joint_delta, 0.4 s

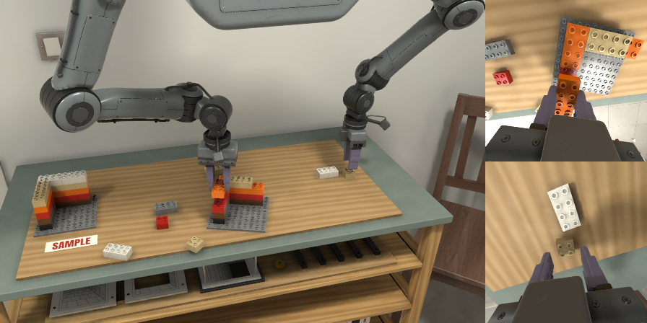R joints 16 60 -74 92 -35 -31 22, 241 -366 65, 0 0 -100, 98 -20 0, 46. L joints -1 30 -65 108 -51 -74 95, 133 80 126, 0 0 -100, -38 -92 0, 31. Torso joints 698. Base. Camera -861 287 787, 83 -23 -50, -27 -96 -1

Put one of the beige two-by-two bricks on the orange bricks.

R498491498486507502493500 L502499500497501501499470 B500500500
